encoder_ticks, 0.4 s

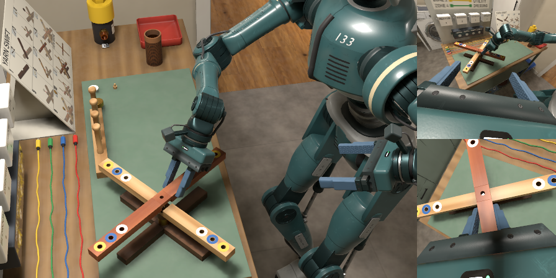R joints 64 2 -68 81 -144 79 42, 558 99 117, 51 25 -82, 45 -89 1, 31. L joints -41 51 79 132 125 -74 142, 297 346 330, 64 -66 -39, -75 -66 -11, 110. Torso joints 438. Base. Camera 846 1062 1221, -26 -68 -69, -93 37 0
2778,2072,1273,2965,415,2941,2530,31,1585,2630,2948,3550,3473,1202,3663,110,438,0,0,2048

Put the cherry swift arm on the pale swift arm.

2769,2073,1266,2961,407,2929,2532,0,1585,2630,2948,3551,3473,1202,3663,110,438,0,0,2048
